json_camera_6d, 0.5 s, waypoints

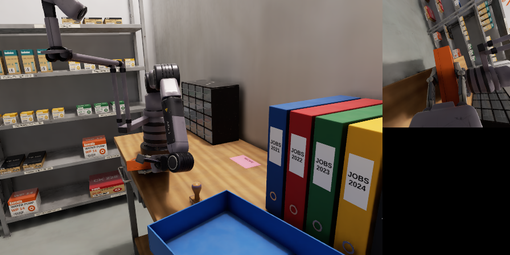R -170 127 880, -70 14 70, -11 -99 8, 33. Camera 455, -5 -96 -27
{"arm": {"position": [-0.170, 0.127, 0.880], "rotation": [-0.709, 0.019, -0.705, -0.109, -0.990, 0.084], "gripper": 0.033}}

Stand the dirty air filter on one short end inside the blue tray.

{"arm": {"position": [-0.143, 0.104, 0.870], "rotation": [-0.659, -0.007, -0.752, -0.151, -0.978, 0.141], "gripper": 0.000}}
